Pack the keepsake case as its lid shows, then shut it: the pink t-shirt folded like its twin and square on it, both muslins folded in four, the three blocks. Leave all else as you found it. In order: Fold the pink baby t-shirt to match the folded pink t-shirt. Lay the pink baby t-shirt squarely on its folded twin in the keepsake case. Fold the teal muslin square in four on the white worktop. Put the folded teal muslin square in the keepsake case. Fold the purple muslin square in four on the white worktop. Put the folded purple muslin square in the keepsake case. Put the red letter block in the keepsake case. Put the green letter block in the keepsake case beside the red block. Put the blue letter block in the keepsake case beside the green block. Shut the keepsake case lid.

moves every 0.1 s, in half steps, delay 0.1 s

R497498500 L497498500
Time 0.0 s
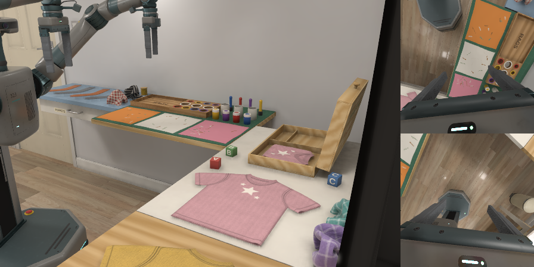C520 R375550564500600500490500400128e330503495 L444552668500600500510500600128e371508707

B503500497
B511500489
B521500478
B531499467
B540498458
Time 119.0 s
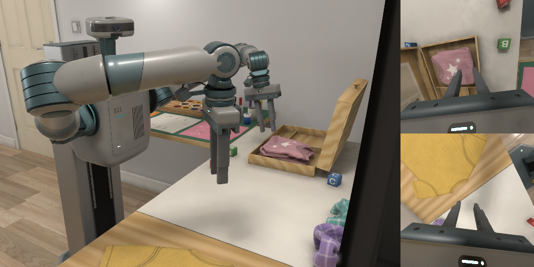C520 R510592432500600500477500597040e426536418 L565612568518598489417521551036e544551659

L558502469507500510500
L558502466507500510506
L552502471507500510500
L545502476507500510505
L534506481507500510500
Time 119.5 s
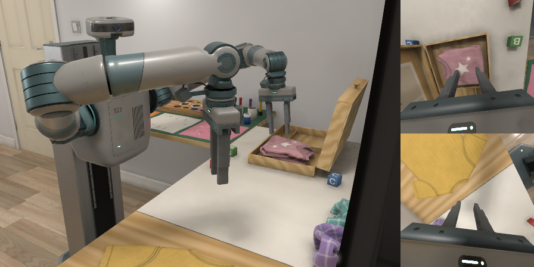C520 R510593432500600500477500597040e426536418 L577613562509599494415511552056e550550647

L526506485507500510500e516494452
L517510490
L512512494504500505500
R497498500 L505516496
L504520498
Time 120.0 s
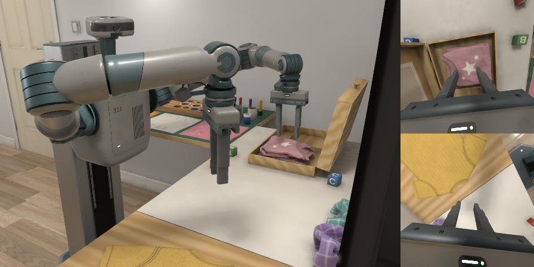C520 R510592432500600500477500597040e426536418 L582616559502600498415503552056e552550640

L504524498502500501500
L502528497
L502532497
L501536498
L500538500500500503500
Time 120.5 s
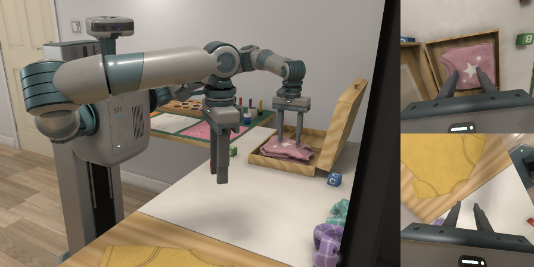C520 R510592432500600500477500597040e426536418 L583622558501600499415502552056e554553639

L500538500
L500526500
hold
L497504500
hold
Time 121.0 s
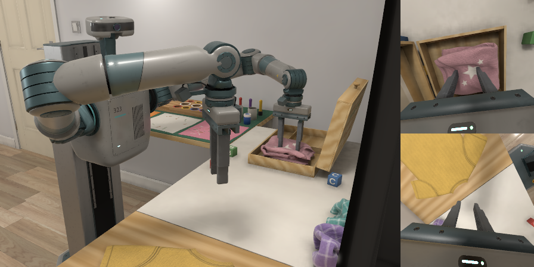C520 R510592432500600500477500597040e426536418 L583628558500600500415500552056e554555638

hold
hold
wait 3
L499484502
L499466502
L499452502e495476494
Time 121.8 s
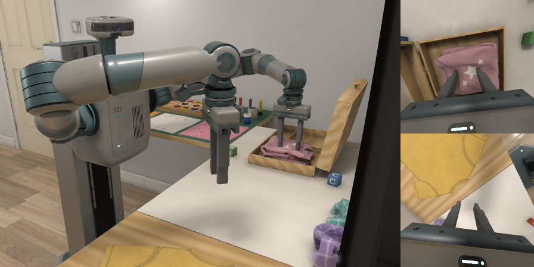C520 R510592432500600500477500597040e426536418 L583626558500600500415500552056e554555639

L497448500
L497446500
L497446498
L495446496500506500500
L493446492500512500500
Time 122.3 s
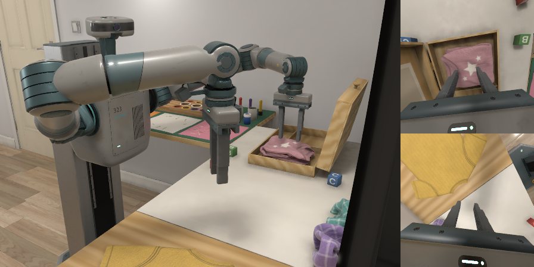C520 R510592432500600500477500597040e426536418 L583615558500600499415500553056e553549638

L488446486500518500500
L481444478501520498500
L478444473501520498500
L474448471500518500500
L481464478500512500500
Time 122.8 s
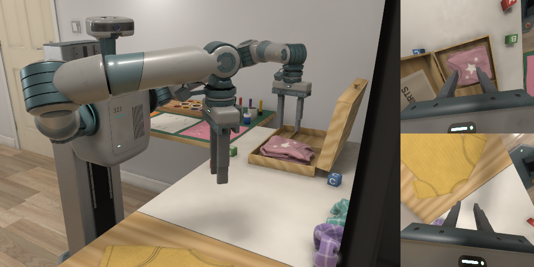C520 R510592432500600500477500597040e426536418 L580603553500600500423501564056e552544634

hold
hold
hold
L484492465498508496497e500486470
L471488428498514493494e502478444
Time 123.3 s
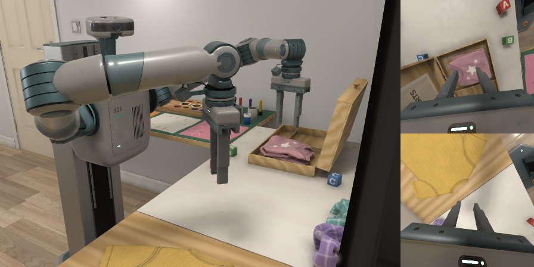C520 R510592432500600500477500597040e426536418 L578601551501600499425501567052e552543632

L463486400497520490500e503476422
L465488394496520489497e505482416
L472492394496520489500e502486417
L476492395496520489497
L481494396496520489500
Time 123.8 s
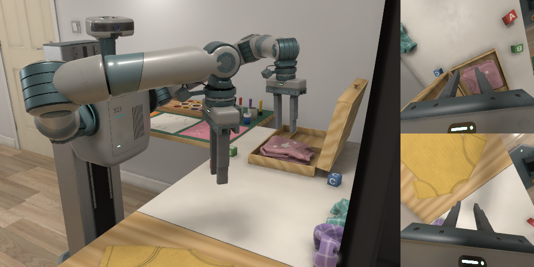C520 R510592432500600500477500597040e426536418 L572599528508600496437508577044e552538615

L485496396494520488496
L491496398494520488500
L494498398494522488500
L500500400494522485500
L505504399492522481500e489502422
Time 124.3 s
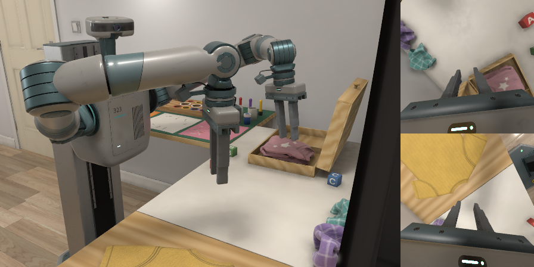C520 R510592431500600500477500597040e426536418 L570599506516598491450515585040e551538596

L514510398491522478500
L521516396492522477500
L528520396492522477500
L531522401492522477500
L523514432
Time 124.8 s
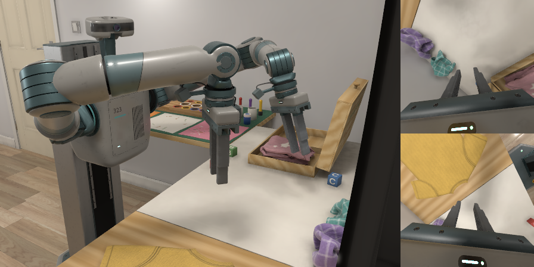C520 R510592431500600500477500597040e426536418 L575602483529594483469526591040e548540580

L512506467497508490500
hold
hold
hold
hold
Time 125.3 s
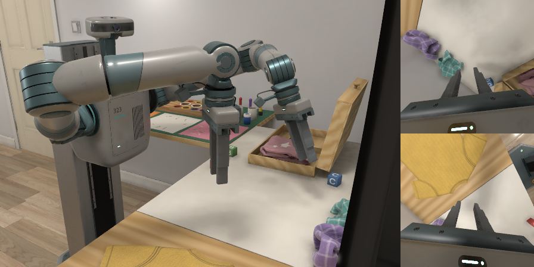C520 R510592431500600500477500597040e426536418 L576603478532593481473529592040e548541577

hold
hold
L501498506
hold
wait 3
R525504506498486496500 L487496528500496503500
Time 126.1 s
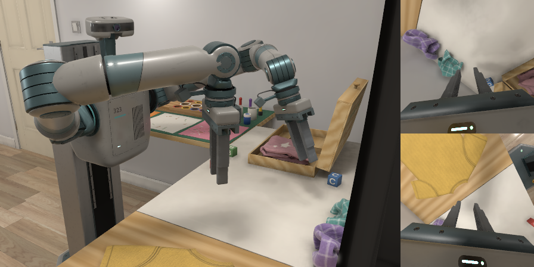C520 R510592431500600500477500597040e426536418 L577603479532593481473529592040e548541577

R551512508495474494500 L478494553500492507500
R570520513493464490500 L470492570500490510500
R576522515493462490500e554514518 L469492574502490511500
R575524514493462490500e551514518 L467492570503490510500
R574524511493462490500 L470492567503488510500
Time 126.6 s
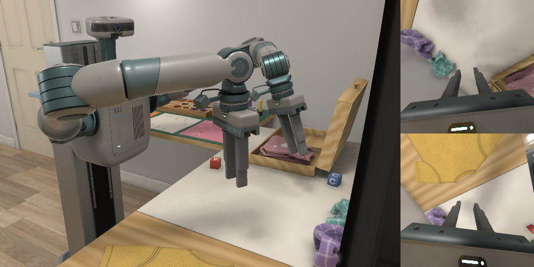C520 R523597433506600497454505589040e435538421 L571602491528595483465526590040e550539588

R573526512492462487500 L470492563503488510500e503488542
R573528512492462487500 L473492560503488512500e503490540
R570528513492462487500 L474494555503488512500
R570530513493462490500 L474496551502490511500
R569530514493462490500 L476496545503490510500
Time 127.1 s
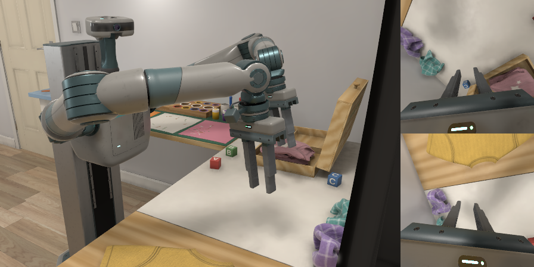C520 R539603436515599495432514572040e445543424 L565601504522597487456522587040e551536598

R571532516494462488500 L479496542503490510500
R569532514493464490500 L480496537503490510500
R566534515492466491500 L479498534502490507500
R566536515490468490500 L482500531501490506500
R565538516490470490497 L481500528501490506500
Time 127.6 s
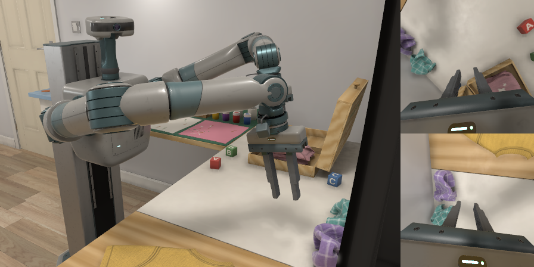C520 R555611439523597495416523550040e455550428 L561601512517598490448518584040e551536604

R565540516492470491500 L482498527501490506500
R565540516490470493500 L484498525502492504500
R564544515490470493500 L485498524502492504500
R564544515490468490500 L484498521501492506500
R561546516492468491500 L487498518501490506500
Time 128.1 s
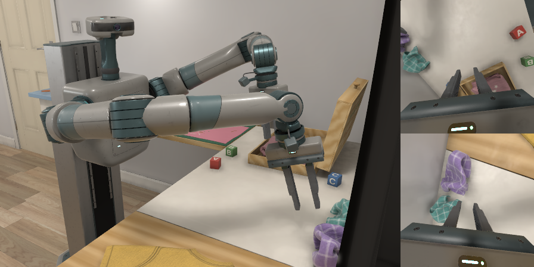C520 R569620442530595495409530528037e464557434 L558601517514599491442515580040e551536608

R558544516492470491500 L489498512501490506500
R539530512494480495500 L492498507
R518516506
hold
hold
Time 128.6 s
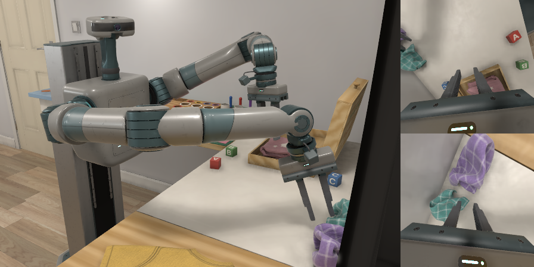C520 R577627444533594495407534514037e470563437 L557601519512599492438514577040e551536609

hold
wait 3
L497498498
R496496499
hold
L497498500
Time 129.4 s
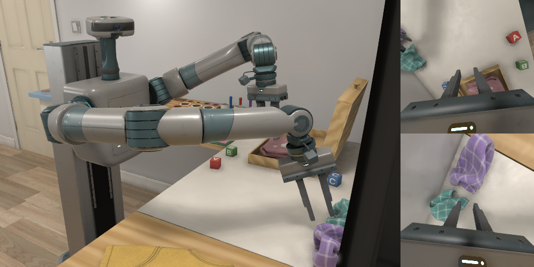C520 R577627444534594495407534514037e469562437 L557601518512599492438513578040e551536609

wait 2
R507510500500498500500
R516524499500496500500
R520532500500494500500
R517530500
R513524500
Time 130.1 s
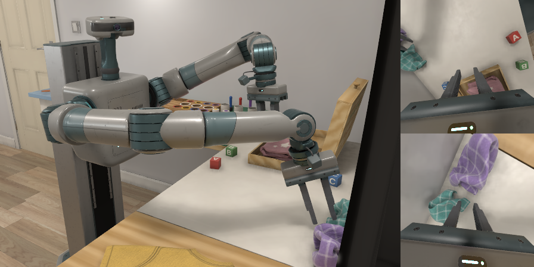C520 R580631443533594496406533511037e472566439 L557601518512599492438514578040e551536609

R508520499500498497500
R506518499
R506516499
hold
hold
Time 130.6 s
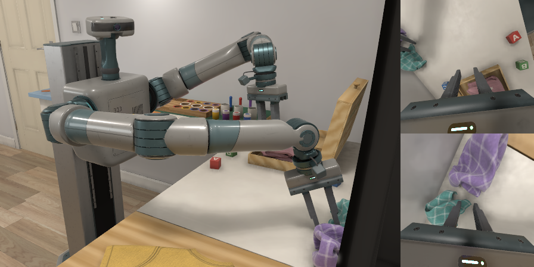C520 R582635443534594496407534511037e473569440 L557601518512599492438514578040e551536609

R500504500500500500500
hold
hold
R500504500500500500494
hold
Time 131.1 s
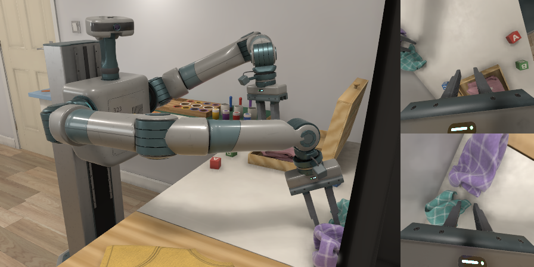C520 R582635443533594496406534511037e474569441 L557601518512599492438514578040e551536609

hold
R500504500500500497500
R500504500500500497496
hold
R500504500500500500496
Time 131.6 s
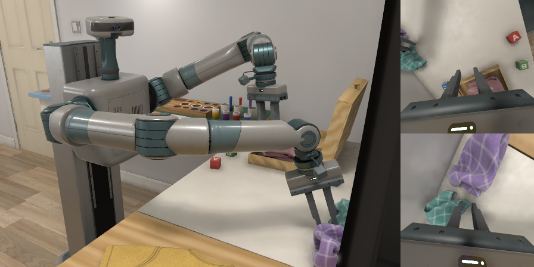C520 R582635443534594496407534510027e474569441 L557601518512599492438514578040e551536609

hold
R500504500500500500496
R500506500
hold
R500504500500500497500
hold
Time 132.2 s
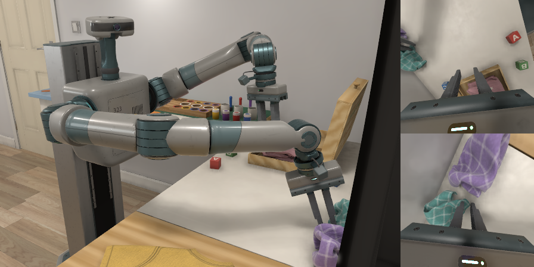C520 R582636443533594496406533510020e474569441 L557601518512599492438514578040e551536609

hold
hold
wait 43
R500506500500500500496
hold
R499506502500500500497
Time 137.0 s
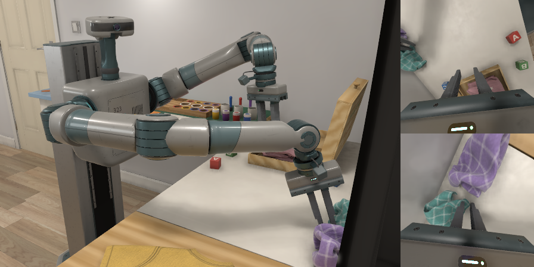C520 R582636443534594496406534510016e474569441 L557601518512599492438514578040e551536609

R499506502501500498492
R499506502501500498494
hold
R500504500500500500495
hold
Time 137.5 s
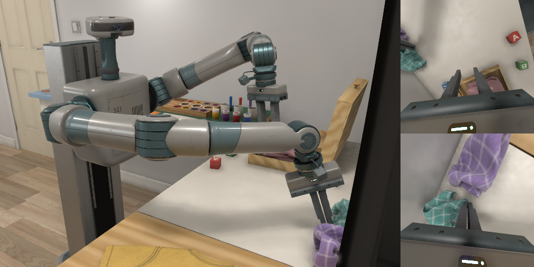C520 R582636443534594497407534511002e474570441 L557601518512599492438514578040e551536609

hold
hold
R497504500
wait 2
R493490502500502500500
R489476504500504500500
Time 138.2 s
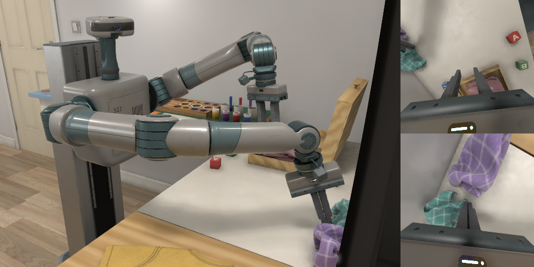C520 R583636443534594496407534511002e474570441 L557601518512599492438514578040e551536609

R486462505500506500500
R485452506500508500500
R484452508500508500500
R484454508500508500500
R485456506500508500500
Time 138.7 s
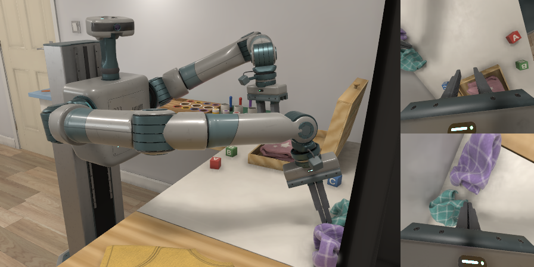C520 R580629445534594494407534515002e472564439 L557601518512599492438514578040e551536609

R486458505
R489470504500504500500
hold
hold
hold
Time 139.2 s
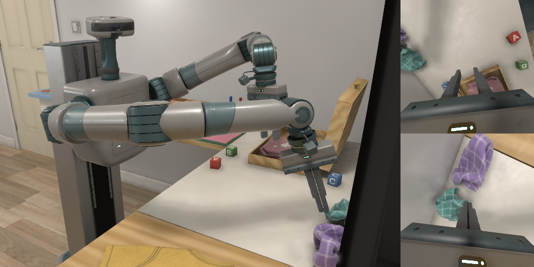C520 R578622445534594493408534518002e471560439 L557601518512599492438514578040e551536609

R497498500
R496494502
R492476504500504497500e502484504
R488456506500506497500
R484442508498508496500
R483436510498510496500
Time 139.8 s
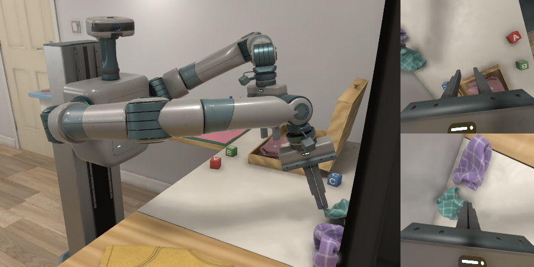C520 R577618446535594492409535520002e469556439 L557601518512599492438513578040e551536609

R482436511499510494500
R480436510501510496500
R479436512501510496500
R479436512500510497500
R478434513498510496500
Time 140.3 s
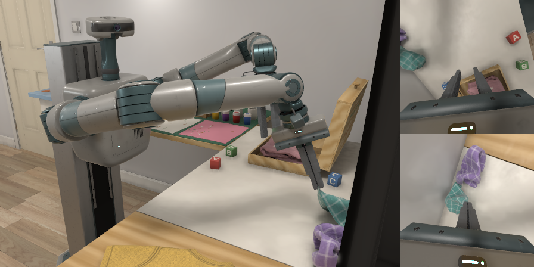C520 R573605448537592489412539527002e464547438 L557601518512599492438513578040e551536609

R478436513498510496500
R478436513499510494500
R475436514499510494500
R473436512498510493500
R472436511498510493500
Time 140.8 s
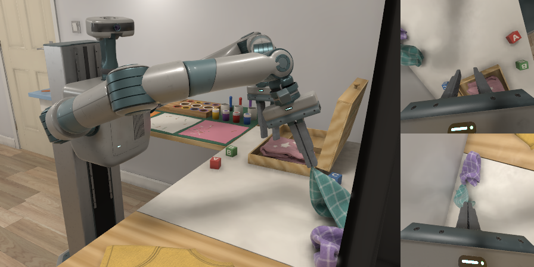C520 R569591451539591485415542533001e460539438 L557601518512599492438513578040e551536609

R470434510496510492500
R467434510496510492500e472458501
R463434510496508492500e469456502
R460434507496510492500
R459434504496510492500
